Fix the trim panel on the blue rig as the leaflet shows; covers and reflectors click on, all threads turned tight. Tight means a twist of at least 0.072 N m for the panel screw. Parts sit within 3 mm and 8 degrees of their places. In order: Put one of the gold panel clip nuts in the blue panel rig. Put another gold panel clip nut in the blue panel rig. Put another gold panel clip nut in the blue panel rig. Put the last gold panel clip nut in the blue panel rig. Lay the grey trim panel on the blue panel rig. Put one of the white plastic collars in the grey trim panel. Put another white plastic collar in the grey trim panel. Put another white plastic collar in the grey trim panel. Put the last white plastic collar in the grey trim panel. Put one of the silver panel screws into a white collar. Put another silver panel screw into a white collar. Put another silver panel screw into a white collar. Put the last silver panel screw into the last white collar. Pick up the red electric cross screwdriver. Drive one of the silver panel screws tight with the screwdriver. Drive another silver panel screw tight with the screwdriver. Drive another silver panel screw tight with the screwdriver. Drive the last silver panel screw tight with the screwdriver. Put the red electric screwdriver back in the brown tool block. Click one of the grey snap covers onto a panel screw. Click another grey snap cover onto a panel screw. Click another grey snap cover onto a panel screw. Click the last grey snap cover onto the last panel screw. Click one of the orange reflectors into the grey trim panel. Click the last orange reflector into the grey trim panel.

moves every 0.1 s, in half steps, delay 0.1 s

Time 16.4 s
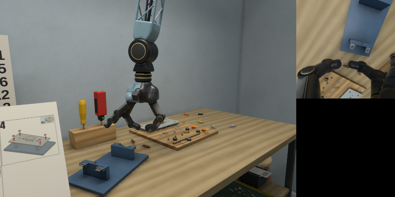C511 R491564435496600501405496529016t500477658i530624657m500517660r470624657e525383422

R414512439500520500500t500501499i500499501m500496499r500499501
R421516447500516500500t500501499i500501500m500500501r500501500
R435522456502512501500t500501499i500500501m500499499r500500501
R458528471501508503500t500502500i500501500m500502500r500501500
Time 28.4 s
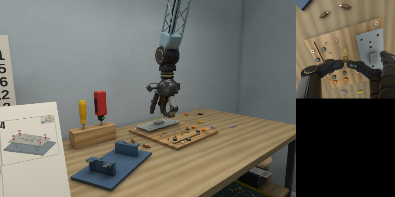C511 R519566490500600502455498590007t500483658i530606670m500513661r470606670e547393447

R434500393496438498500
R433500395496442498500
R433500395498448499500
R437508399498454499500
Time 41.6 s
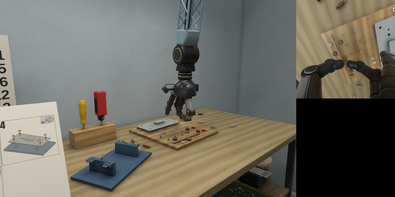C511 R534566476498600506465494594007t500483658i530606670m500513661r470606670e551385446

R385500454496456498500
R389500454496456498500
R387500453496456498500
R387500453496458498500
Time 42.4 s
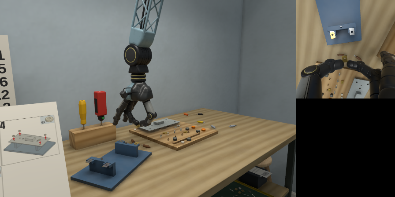C511 R487566457500600500418500558007t500483658i530606671m500513661r470606671e526391429

R450542479500486500500
R480550491500492500500
R495544493
R497528492
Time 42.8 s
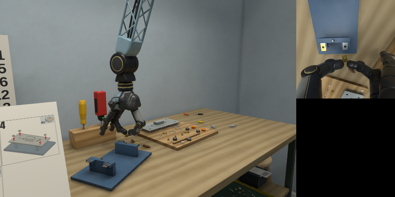C511 R478575453501600499413502550007t500483658i530606671m500513661r470606671e519400425

R498512495501500503500
hold
hold
hold
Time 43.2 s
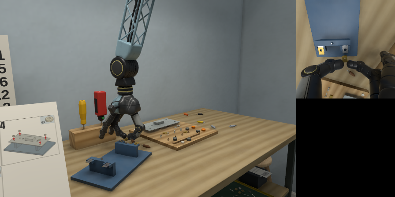C511 R478577452500600500413501550007t500483658i530606671m500513661r470606671e518403425

hold
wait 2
R502498505503506504500
R505498509503514508500
R506496510504518511500
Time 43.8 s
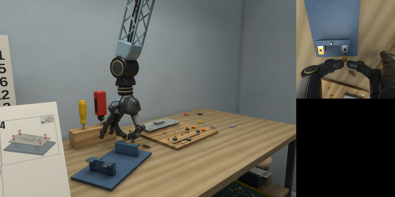C511 R478577453500600500414499551007t500483658i530606671m500513661r470606671e518403425

R506498510504518511500
R501498503
R498500495501504503500
R495500491
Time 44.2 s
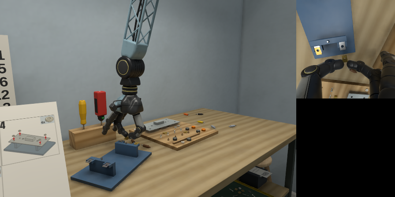C511 R479577454493600503421493560007t500483658i530606671m500513661r470606671e520401426

R495500491
hold
R499498497
hold
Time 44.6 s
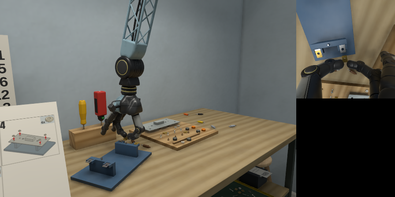C511 R478577453493600503421492561007t500483658i530606671m500513661r470606671e519401425

hold
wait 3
R501500498
R500502496
R498502495
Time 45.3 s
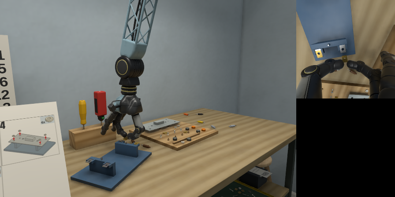C511 R478577453493600503421492561007t500483658i530606671m500513661r470606671e519401425

R497500492
R497500492
R498500495
R498500495
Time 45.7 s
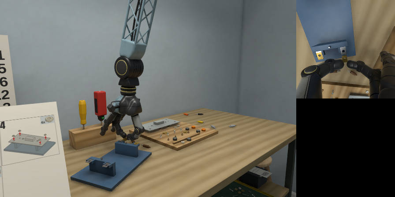C511 R477577451493600503421492561007t500483658i530606671m500513661r470606671e518401424

hold
R498500495
R498500495
R498500495
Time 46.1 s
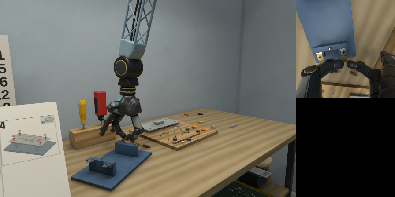C511 R477577450493600503421492561007t500483658i530606671m500513661r470606671e518401424

R496500494
R497500492
R496500489
hold
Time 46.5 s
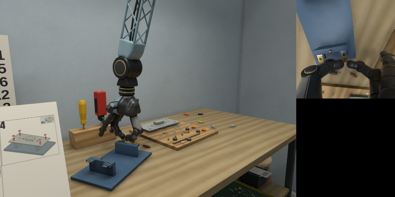C511 R476577449493600503421492561007t500483658i530606671m500513661r470606671e517401422

hold
R500500500
hold
hold
Rt500501500m500497499
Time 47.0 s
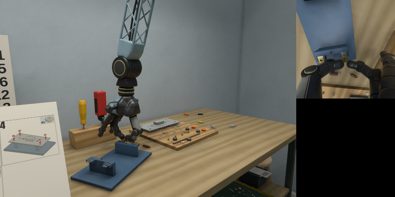C511 R476577448493600503421492561007t500483658i530606671m500513661r470606671e517401422

Rt500499500m500499500
Rm500501500
Rt500499500
Rt500498500m500502500
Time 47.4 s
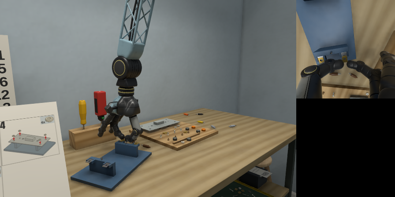C511 R476577448493600503421492561008t500483658i530606671m500514661r470606671e517401422

Rt500498500i500501499m500503500r500501499
Rt500496500m500504500
hold
Rt500499500i500508495r500508495
Ri500512492r500512492
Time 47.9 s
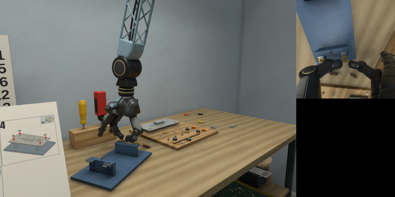C511 R476577448493600503421492561015t500479658i530607670m500517661r470607670e517401422

Ri500513491r500513491
R503498504i500509493m500500499r500509493
R504498506499492497500i500506495r500506495
R505500509498482495500
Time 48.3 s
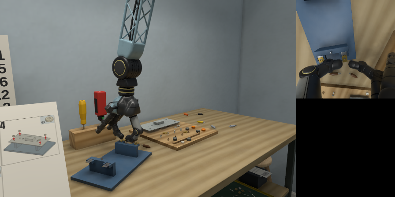C511 R476577448493600503421493560015t500480658i530622660m500518660r470622660e517400422

R507500508498474490500i500502498r500502498
R512500503496472489500
R512500497495478491500i500501499r500501499
R514500493498490495500i500503497r500503497
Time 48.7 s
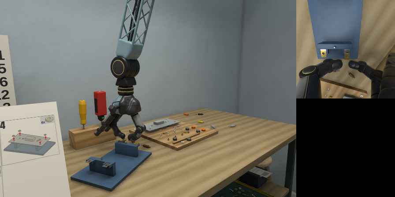C511 R478577449499600500411499545015t500480658i530622659m500518660r470622659e518402424

R509498491
R502498487i500503497r500503497
R498500486500500500500i500503497r500503497
R496500489
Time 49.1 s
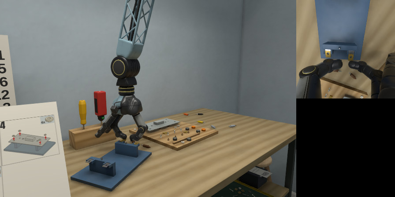C511 R479577447500600500410500543015t500480658i530622659m500518660r470622659e518401423

R495500491
R495500491
hold
hold
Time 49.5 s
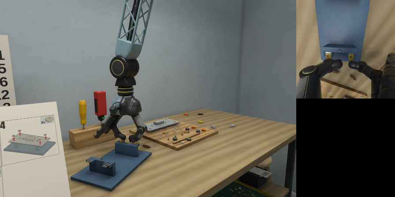C511 R479577446501600500410500543015t500480658i530622659m500518660r470622659e517401422

hold
Rm500501501
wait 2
R501482503
R507460512500504500500
R527446526500524500500
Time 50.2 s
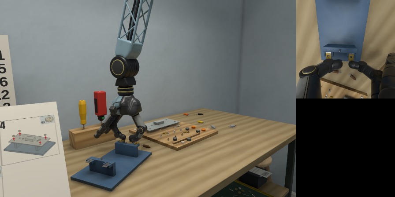C511 R479576446501600500410501543015t500480658i530622659m500518660r470622659e517400422

R551448538500546500500
R561466545502564501500
R562486545502576501500
R559498544502580501500
